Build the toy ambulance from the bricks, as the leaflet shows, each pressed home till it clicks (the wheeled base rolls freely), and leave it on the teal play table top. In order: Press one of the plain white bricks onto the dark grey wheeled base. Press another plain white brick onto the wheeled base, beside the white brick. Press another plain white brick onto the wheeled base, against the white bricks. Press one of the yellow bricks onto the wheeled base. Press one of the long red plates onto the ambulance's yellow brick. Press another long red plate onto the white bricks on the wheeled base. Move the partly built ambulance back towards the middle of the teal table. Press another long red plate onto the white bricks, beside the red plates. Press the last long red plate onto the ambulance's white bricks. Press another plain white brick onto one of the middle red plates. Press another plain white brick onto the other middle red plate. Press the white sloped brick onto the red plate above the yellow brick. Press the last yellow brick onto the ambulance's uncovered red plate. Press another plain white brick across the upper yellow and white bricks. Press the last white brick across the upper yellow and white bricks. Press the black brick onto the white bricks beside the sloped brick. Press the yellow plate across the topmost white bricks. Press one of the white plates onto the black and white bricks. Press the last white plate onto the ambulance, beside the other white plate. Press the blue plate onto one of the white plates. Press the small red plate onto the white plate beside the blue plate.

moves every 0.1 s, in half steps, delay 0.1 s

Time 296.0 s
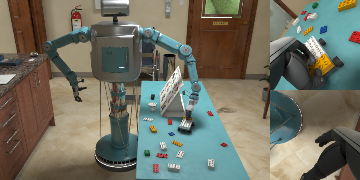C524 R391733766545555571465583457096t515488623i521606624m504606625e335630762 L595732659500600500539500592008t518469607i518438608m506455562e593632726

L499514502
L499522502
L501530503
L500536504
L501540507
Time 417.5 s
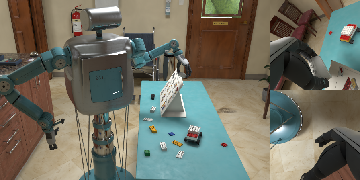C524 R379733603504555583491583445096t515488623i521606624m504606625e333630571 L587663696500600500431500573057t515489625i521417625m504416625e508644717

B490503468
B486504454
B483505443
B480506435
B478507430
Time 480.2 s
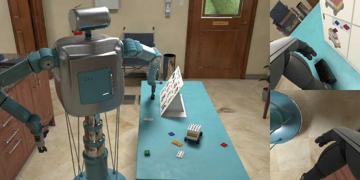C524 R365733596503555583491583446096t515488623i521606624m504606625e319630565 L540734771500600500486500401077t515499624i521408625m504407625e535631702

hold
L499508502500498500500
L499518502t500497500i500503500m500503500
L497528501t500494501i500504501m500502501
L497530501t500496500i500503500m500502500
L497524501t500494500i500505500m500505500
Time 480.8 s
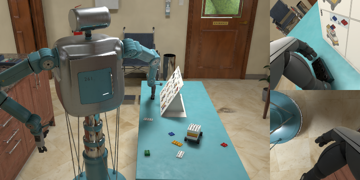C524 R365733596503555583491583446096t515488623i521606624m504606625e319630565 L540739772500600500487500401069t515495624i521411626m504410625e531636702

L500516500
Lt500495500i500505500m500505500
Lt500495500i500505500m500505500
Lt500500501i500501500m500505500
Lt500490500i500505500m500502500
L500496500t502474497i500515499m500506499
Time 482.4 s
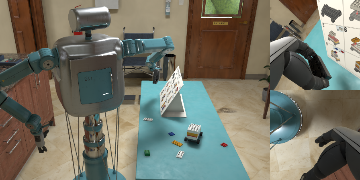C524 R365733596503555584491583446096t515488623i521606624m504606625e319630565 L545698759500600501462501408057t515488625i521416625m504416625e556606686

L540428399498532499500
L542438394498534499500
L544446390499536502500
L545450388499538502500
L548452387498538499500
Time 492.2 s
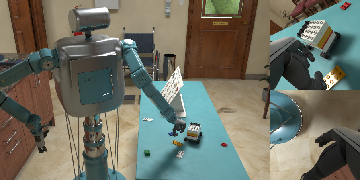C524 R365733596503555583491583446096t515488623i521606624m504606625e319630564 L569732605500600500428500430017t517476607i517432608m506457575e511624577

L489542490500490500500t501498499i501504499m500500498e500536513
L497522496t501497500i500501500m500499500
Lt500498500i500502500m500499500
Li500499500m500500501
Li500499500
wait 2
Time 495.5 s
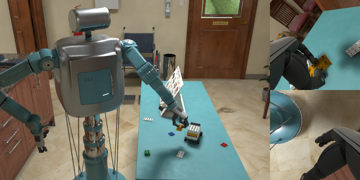C524 R365733596503555584491583446096t515488623i521606624m504606625e319630564 L572715604500600500412500547007t518470607i518439609m506456563e521617579

L527478505499570502500e549512532
L531484505499570502500e542524532
L535488506500570500500e539528533
L538494506500570500500e540536540
L539500506499570502500e540538545
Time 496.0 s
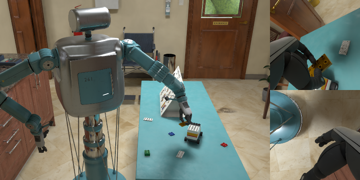C524 R365734596503555583491583446096t515488623i521606624m504606625e319630564 L580709605500600500464500593007t518470607i518439609m506456563e537621589

L542506506500570500500e542536550
L544510506498568499500e541540557
L539516506498562499500e536540561
L533524506500554500500e532538561
L521532502500540500500
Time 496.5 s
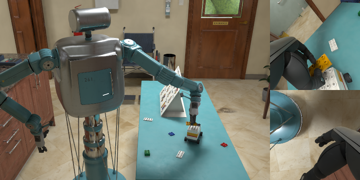C524 R365733596503555583491583445096t515488623i521606624m504606625e319630564 L590711606500600500520500598007t518470607i518439609m506456563e545629601

L512538499498522499500
L505528498498510499500
L502512501
L500502500
hold
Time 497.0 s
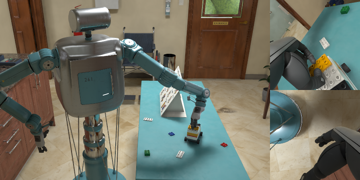C524 R365733596503555583491583445096t515488623i521606624m504606625e319630564 L593718607499600500540500592007t518470607i518439609m506456563e549636610

hold
L499502497500502500500
L498506499500506500500
L500506500500508500500
Li502510494m500499500
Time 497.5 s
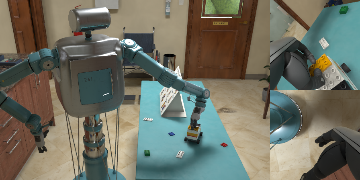C524 R365733596503555584491583446096t515488623i521606624m504606625e319630564 L593719606499600500543500590007t518470607i518439609m506456563e549637611

hold
hold
L499500502
hold
L499502502
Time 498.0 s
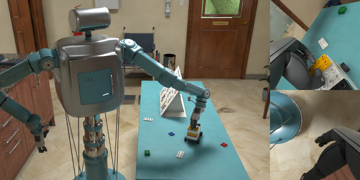C524 R365733596503555583491583446096t515488623i521606624m504606625e319630564 L593719607499600500543500590008t518470607i518439609m506455563e549637611

L500506500
L500510500
L500512500
hold
hold
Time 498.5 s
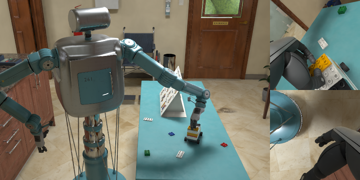C524 R365734596503555583491583446096t515488623i521606624m504606625e319630564 L593720607499600500543500590008t518469607i518438608m506455563e549637612

L502520501
L503528499
L503534499
L504536500
L504536502
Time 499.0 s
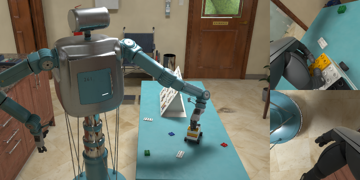C524 R364734596503555583491583445096t515488623i521606624m504606625e319630564 L593721606499600499543501590008t518469605i518437606m506455563e549639615

L504536502i502511498
hold
L505506498500500500500
hold
hold
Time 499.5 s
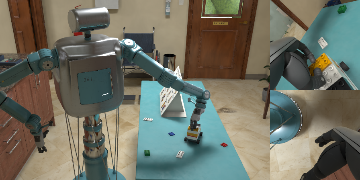C524 R365734596503555583491583446096t515488623i521606624m504606625e319630564 L593721606499600499543502590008t519469606i519438607m506455563e549638614

R500500500 L502510501
hold
Lt500492496
L503514499502500501500t499494497i500507497m500501502
L503516499503500499500t499499499i499501499m500502507
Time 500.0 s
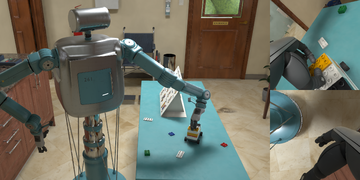C524 R364734596503555583491583445096t515488623i521606624m504606625e319630564 L593721606499600499543501590008t519469606i519438607m506455563e549638614

L504514500503500499500t499504500i499496500m500500508
L505508498t499505501i499495501m500500506
L504502497t499505502i499494502m500500505
L501496498t499504502i499494503
L501496498t499503502i499495503
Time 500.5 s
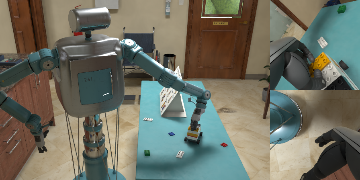C524 R365734596503555583491583445096t515488623i521606624m504606625e319630564 L593721606499600500544500590013t517473606i518434606m506456573e549638614

Lt500501500
Lt500499499
Lt500499499i499499501
Lt500499500i499500501
Lt500499500i499501500
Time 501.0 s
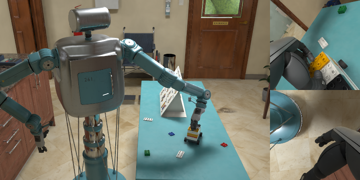C524 R365734596503555583491583445096t515488623i521606624m504606625e319630564 L593720606499600500544500590015t517474606i517431608m506456574e549638613

L501498498t501493500i501507500
L500494496t501492500
L497494492t500495498i501507497m500500499
L497496492t501489494i502512493m500500497
L498502495t500503500i501504500m500500501
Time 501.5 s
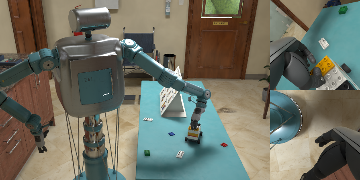C524 R365734596503555583491583446096t515488623i521606624m504606625e319630564 L593719605499600500544500590001t518465604i519441605m506456573e548637611

L499510497t500502503i500501503m500500502
L500520500t499502503
L500524500t500498501
L499530502t500499501i501505498m500500499
L499536502t500498501i501507497m500500497
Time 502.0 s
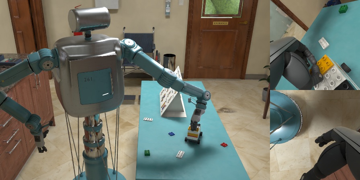C524 R364734596503555583491583445096t515488623i521606624m504606625e319630564 L593721604499600500544501590000t518461602i519443606m506457574e549639613

L499538502i501507498
L500534504m500500497
L500520504m500500497
L499504502t500501504i500504500m500500497
L499492502t500501504m500500497
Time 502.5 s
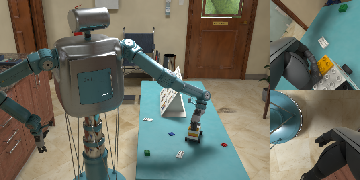C524 R364734596503555583491583446096t515488623i521606624m504606625e319630564 L593721605500600500543500590000t518460600i520446606m506456570e549639613

L499482502t500502504i500502500m500500497
L499484502t500502503i500497501m500500497
Lt499503503i499494502m500500506
L501498498
hold
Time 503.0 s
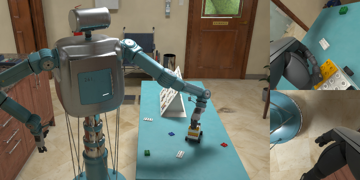C524 R365734596503555583491583445096t515488623i521606624m504606625e319630564 L593719605499600500544500590000t518463606i519444608m506457570e548638611

L498498499t500501500i500498500m500500502e502492496
L489486490500490500500t500507500i499494500m500500502e492480471
L481472475500476500500t500510501i499491500
L467472454500460500500
L456484440500444500500t500504500
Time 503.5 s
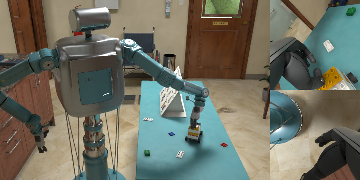C524 R365734596503555583491583446096t515488623i521606624m504606625e319630564 L589714599500600500528500596012t517472607i518434608m506457574e543632600

L451494437500436500500
L454500441502432501500e435456429
L456506444502432501500e442452442
L459514448500432500500e460440455
L463528454500432500500e480440472
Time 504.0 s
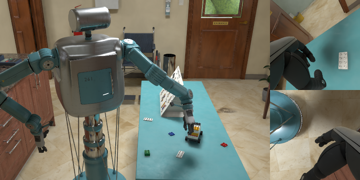C524 R365734596503555584491583446096t515488623i521606624m504606625e319630564 L578714585500600500473500596013t517473607i517433608m506457574e530623585

L466540456500432500500e487454482
L472554466502432501500e464500482
L478564473502434501500e441540479
L485570481501442498500e439558487
L490572488501450498500e453562499
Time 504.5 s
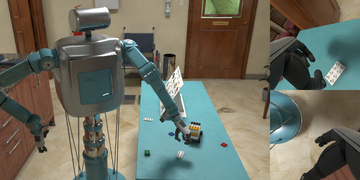C524 R365734596503555584491583446096t515488623i521606624m504606625e319630564 L570729576499600500419499559013t517473607i517433608m506457574e518621579

L496564496500466500500e473556509
L499552497500482500500e489548512
L503532499e497530510
Le500512504
L502502501499500497500
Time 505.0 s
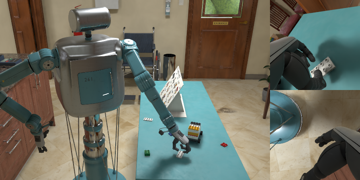C524 R365734596503555583491583445096t515488623i521606624m504606625e319630564 L569741575499600500410499544013t517473607i517433608m506457574e515630581

hold
hold
L498506499
L497512501
L497518501
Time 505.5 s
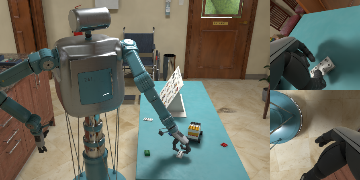C524 R365734596503555583491583446096t515488623i521606624m504606625e319630564 L569741575500600500410500544013t517473607i517433608m506457574e514632581

L499520502t500497500i500503500e508514511
L502516501t500495500i500505500e509510509
L502510501i500505500
Lt500499500i501505500
Lt500502499i501505500
